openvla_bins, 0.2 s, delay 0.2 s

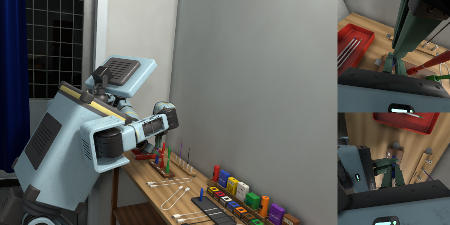R -63 193 1726, -9 97 22, 61 -12 78, 9. L -67 242 1737, 60 50 62, 60 23 -76, 9. Base. Camera 678, 9 -97 -21

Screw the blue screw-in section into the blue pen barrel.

128 128 128 128 128 128 44 128 128 128 128 128 128 0 128 128 128
